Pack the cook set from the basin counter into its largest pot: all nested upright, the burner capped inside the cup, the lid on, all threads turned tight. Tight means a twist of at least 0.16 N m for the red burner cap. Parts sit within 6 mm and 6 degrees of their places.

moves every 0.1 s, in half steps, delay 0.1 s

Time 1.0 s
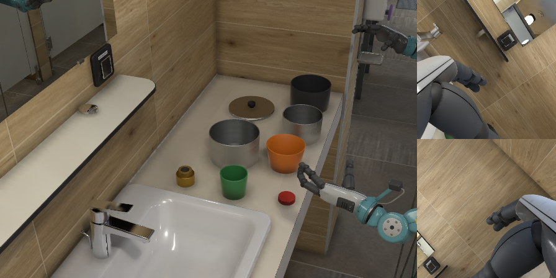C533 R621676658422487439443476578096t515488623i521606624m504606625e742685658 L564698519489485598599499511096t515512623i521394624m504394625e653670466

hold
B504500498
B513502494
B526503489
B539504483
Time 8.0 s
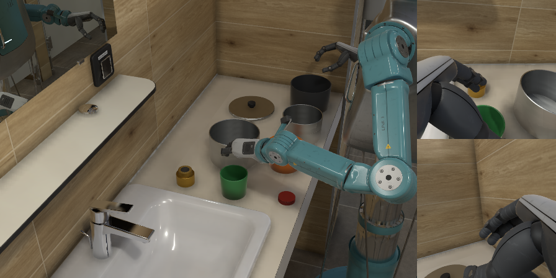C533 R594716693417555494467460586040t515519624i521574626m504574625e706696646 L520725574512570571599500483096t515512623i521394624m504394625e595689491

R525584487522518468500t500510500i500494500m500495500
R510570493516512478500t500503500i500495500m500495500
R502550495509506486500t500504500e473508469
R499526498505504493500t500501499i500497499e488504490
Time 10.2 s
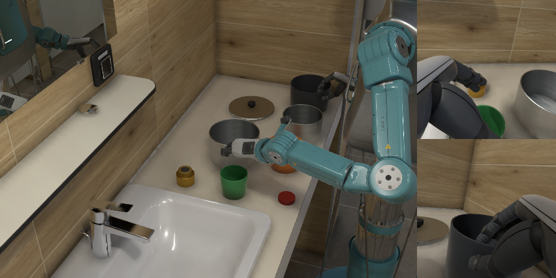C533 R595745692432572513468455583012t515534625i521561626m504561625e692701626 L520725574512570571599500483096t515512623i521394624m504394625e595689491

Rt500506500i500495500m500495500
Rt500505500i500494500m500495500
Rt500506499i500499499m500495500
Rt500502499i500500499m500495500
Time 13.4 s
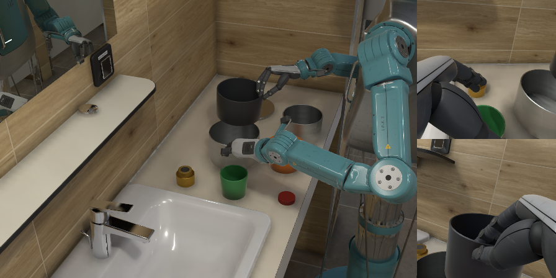C533 R535713634445570455417450523000t516542624i522555626m504553625e649711676 L520725574512570571599500483096t515512623i521394624m504394625e595689491

R478498446499480503500
R487498471
hold
hold
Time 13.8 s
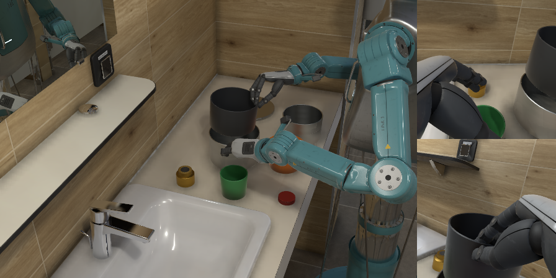C533 R531714624450570449415449514000t516542624i522555626m504553625e640709677 L520725574512570571599500483096t515512623i521394624m504394625e595689491

Rt504527487i497478489
R500500500
R500512504496500493500
R501526506493500486500
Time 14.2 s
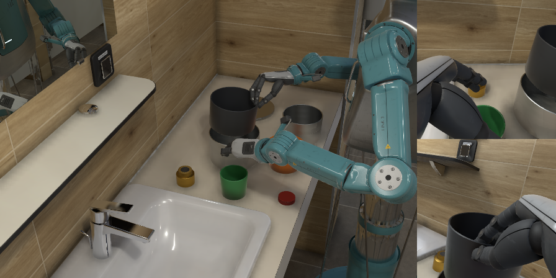C533 R531714624450570448415449514000t516542624i522555626m504553625e640709677 L520725574512570571599500483096t515512623i521394624m504394625e595689491

R498540505493500490500
R499550503495500496500
R501558502
R500556500501500497500
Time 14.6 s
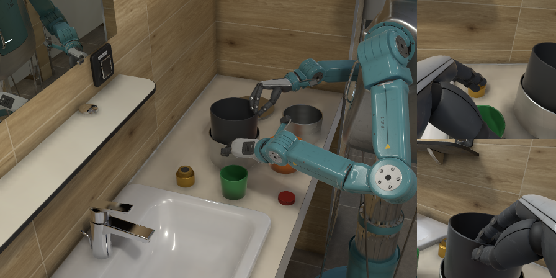C533 R531725625455571445411456516000t516542624i522555626m504553625e640709677 L520725574512570571599500483096t515512623i521394624m504394625e595689491

R499548498500500496500
R497538499501500493500
R496532500500500491500
R496528500499500489500t502521491i497484493m501494497
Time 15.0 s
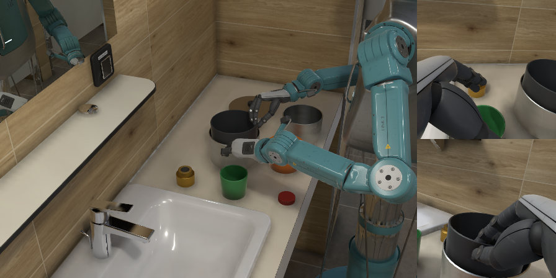C533 R531734625459573445409461516000t516542624i522555626m504553625e639709676 L520725574512570571599500483096t515512623i521394624m504394625e595689491

R498518501500500491500t501507498i499494498m500498499
Rt500499500i501500500m500501500
Rt500499500i502501500
Rt500498500i501501500m500502500
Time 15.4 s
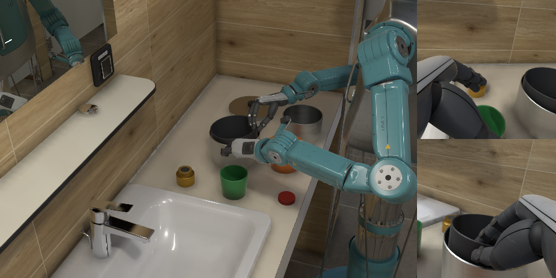C533 R531737625462574445408465516001t516540625i523557627m504554625e638709677 L520725574512570571599500483096t515512623i521394624m504394625e595689491

Ri500501500m500503500
Rt500494499i500504499m500506500
Rt499493499i499505499m500506500
Ri499504499
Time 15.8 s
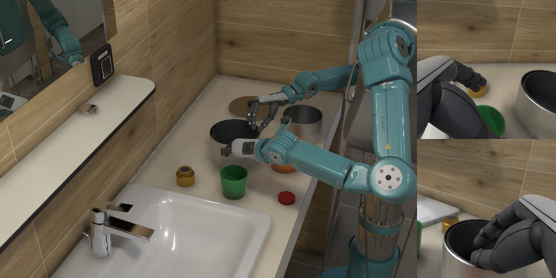C533 R531736625462574445408465516007t516537624i523559626m504558625e638709677 L520725574512570571599500483096t515512623i521394624m504394625e595689491

Rt499497500i499501500
hold
hold
R500474500
R503448505499502498500t500498500i500502500m500502500
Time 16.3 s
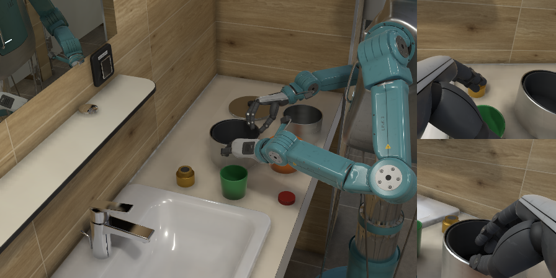C533 R531736625462574445408465516014t515532624i522561626m504561625e638709677 L520725574512570571599500483096t515512623i521394624m504394625e595689491

R517446532494506489500
R534464561487512480500e526486550
R550492587482516471500
R558516603480520466500
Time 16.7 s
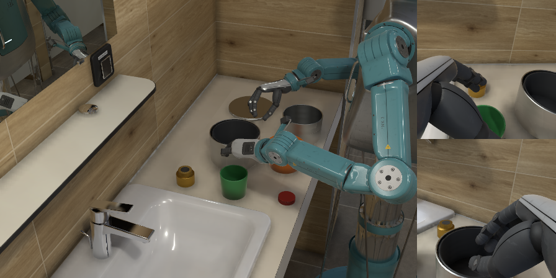C533 R535727631465575443406473522018t515531624i522563626m504563625e641707682 L520725574512570571599500483096t515512623i521394624m504394625e595689491

R561528608478520462500
R561530608478520462500
R559528604479520464500
R555526596481520467500
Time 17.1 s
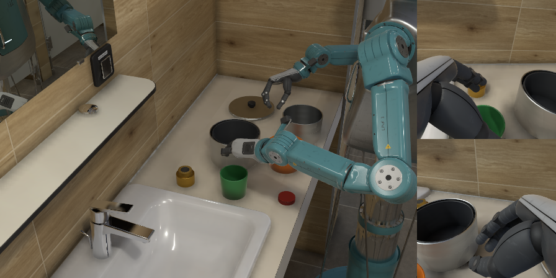C533 R548731653475573436408502538018t515530624i522563626m504563625e653701695 L520725574512570571599500483096t515512623i521394624m504394625e595689491

R543520572484514474500
R529514550491510482500
R514506527495506491500
hold
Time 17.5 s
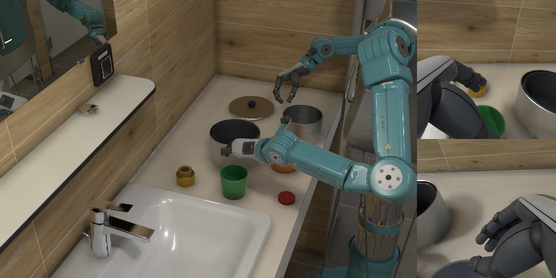C533 R558736669481569430415524547018t515530624i522563626m504563625e660695703 L520725574512570571599500483096t515512623i521394624m504394625e595689491

R500502500
hold
hold
hold
R498512488
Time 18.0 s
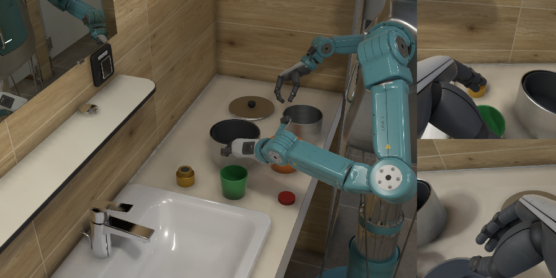C533 R559736670481568429416526547018t515530624i522563626m504563625e661695703 L520725574512570571599500483096t515512623i521394624m504394625e595689491

R495526478
R495534478
R497536486
R498534492
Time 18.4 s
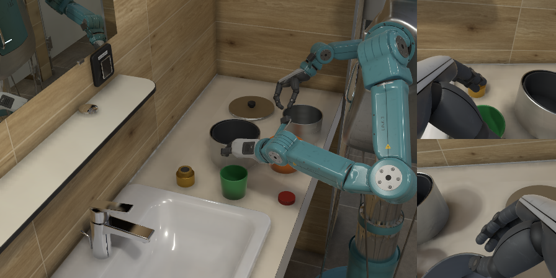C533 R558741666481568429416526547018t515530624i522563626m504563625e660697701 L520725574512570571599500483096t515512623i521394624m504394625e595689491

R501528497
R500518500
R500506500
hold
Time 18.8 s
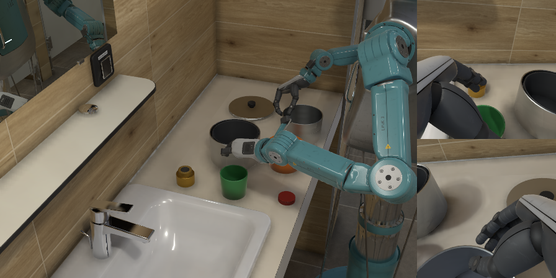C533 R558747666481568429416526547018t515530624i522563626m504563625e659699699 L520725574512570571599500483096t515512623i521394624m504394625e595689491

Rt500503500i499496500m500498500
Rt500505500i499494500m500496500
Rm500496500
Rt500504500i500493499m500496500
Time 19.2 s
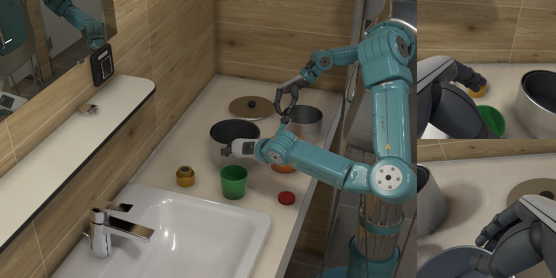C533 R558746666481568429416526547010t515534624i521559626m504560625e660699699 L520725574512570571599500483096t515512623i521394624m504394625e595689491

Rt500504500i500494499m500495500
Rt500504500i500494500
Rt500504500i500496500m500495500
Rt500504500i500499500m500495500
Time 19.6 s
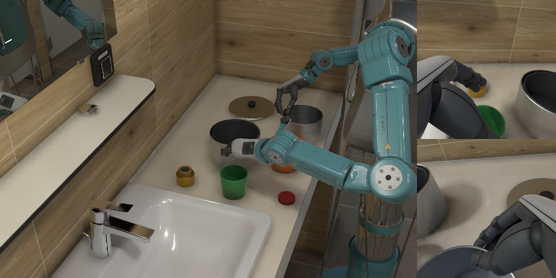C533 R558746666481568429416526547002t515537624i521553626m504556625e660699699 L520725574512570571599500483096t515512623i521394624m504394625e595689491

Rt500505498i500496498m500499499
Rt502515494i499490496m500496498
Rt503525488i499483492m501493495
Rt504527487i498482491m501491495
hold
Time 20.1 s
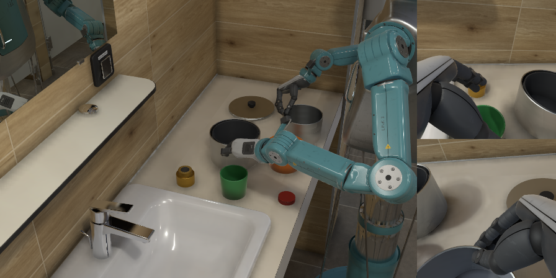C533 R558746666481568429416526547000t514539624i518551625m504554624e660699699 L520725574512570571599500483096t515512623i521394624m504394625e595689491

Ri501482492
R500496500i498483492
R500474500
R500448500
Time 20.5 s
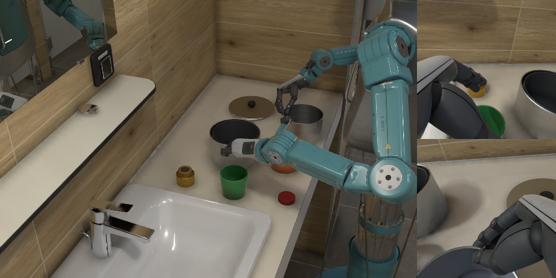C533 R558746666481568429416526547000t515539624i521550625m505554624e660699699 L520725574512570571599500483096t515512623i521394624m504394625e595689491

R497420499
R495402498e488474529
R483396493499500498500
R469402485498502496500
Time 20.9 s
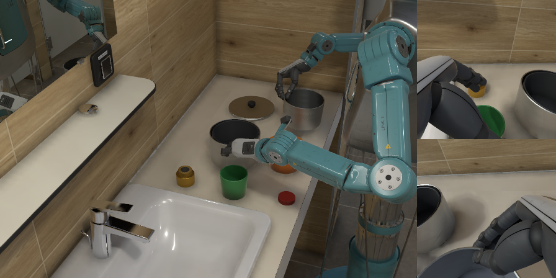C533 R557728666481569430416525548000t514540624i521550625m505555625e659696703 L520725574512570571599500483096t515512623i521394624m504394625e595689491

R448418473498504496500
R429438463497506499500
R413466455497506499500
R407486452498508496500
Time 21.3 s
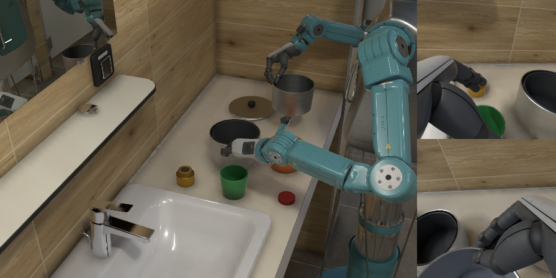C533 R544712660479568429418527550000t514540624i521550625m505555625e645695702 L520725574512570571599500483096t515512623i521394624m504394625e595689491

R404500451498508496500
R404508451498508496500
R404512451499510498500
R405510453499510498500t506526488
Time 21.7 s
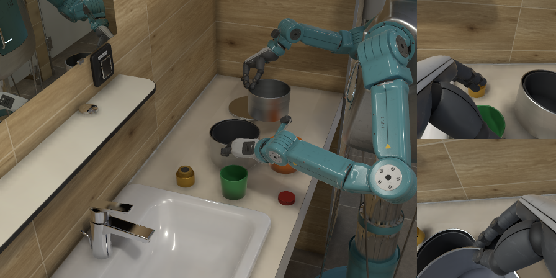C533 R524713649478567429421530554000t514540624i521550625m505555625e624695692 L520725574512570571599500483096t515512623i521394624m504394625e595689491

R408510454499510498500
R414510457499508498500
R431510464499506498500e445470455
R453506475500506500500e460472476
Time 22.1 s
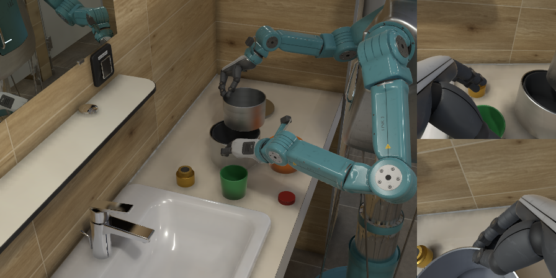C533 R505715640475567430425533558000t514539624i521550625m505555625e607690679 L520726574512570571599500483096t515512623i521394624m504394625e595689491

R477504490e481482490
R493502499498502501500e495494498
hold
R500500500
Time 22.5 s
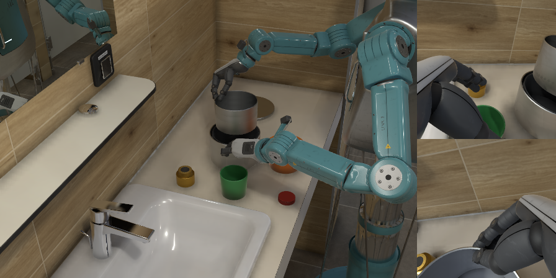C533 R500715638473567430426533559000t514539624i521550625m505555625e602686675 L520726574512570571599500483096t515512623i521394624m504394625e595689491

R499502498
R499520494503500501500e500498500
R498540492506500503500e500500500
R497552495506500503500t507527488e503506496
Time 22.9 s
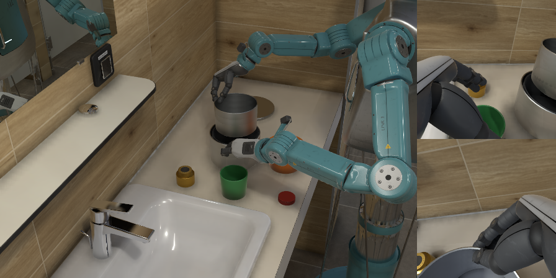C533 R500718637473567431426531560000t514539624i521550625m505555625e601686675 L520725574512570571599500483096t515512623i521394624m504394625e595689491

R499558498504500503500e506512490
R504552498502500504500e508514489
R505544497505500506500e510510497
R505536497507502510500e508508503
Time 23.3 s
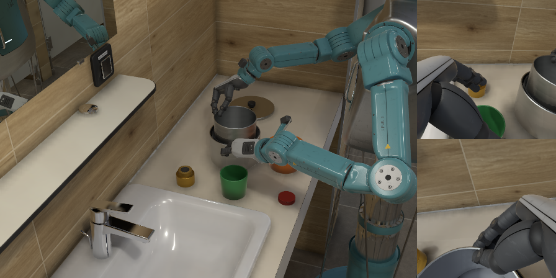C533 R500730636471569433425527560000t515539624i521550625m505555625e603688674 L520725574512570571599500483096t515512623i521394624m504394625e595689491

R504532498507502510500t505521491i499487494m500493497e510510502
R502520499t502507498i499496498m500498499
R502508499501500502500t500499500i499501500m500501500
R500498500t500499500i499502500m500501500
